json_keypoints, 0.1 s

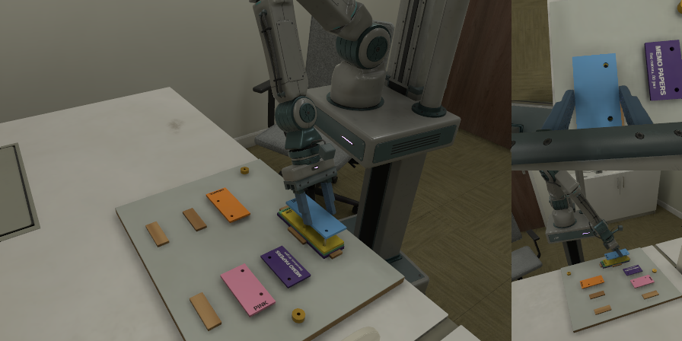R 360 310 87, -7 45 -89, 99 15 0, 57. Base. Camera 754 865 645, -33 -77 -55, -92 40 0
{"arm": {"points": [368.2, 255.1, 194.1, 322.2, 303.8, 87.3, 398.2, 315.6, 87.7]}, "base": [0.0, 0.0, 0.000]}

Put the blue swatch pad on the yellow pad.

{"arm": {"points": [368.2, 255.2, 191.9, 326.2, 304.5, 85.1, 394.4, 315.1, 85.5]}, "base": [-0.2, 0.0, -0.001]}
